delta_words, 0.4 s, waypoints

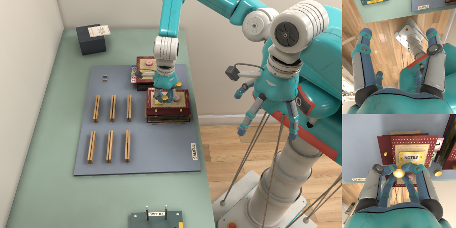R 2 784 766, -1 100 0, 69 1 72, 18, tips 0 -15 123, 15 0 122, 0 16 123, -16 0 123. L 215 486 432, 0 100 0, -65 0 76, 126, tips 0 73 123, 73 0 123, 0 -73 123, -73 0 123. Base. Camera 883, 2 75 66, 100 -3 0

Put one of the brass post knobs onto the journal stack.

R right 62 down 2 near 26 ccw 16 close 15t500516492i480500488m498477487r523500486 L right 0
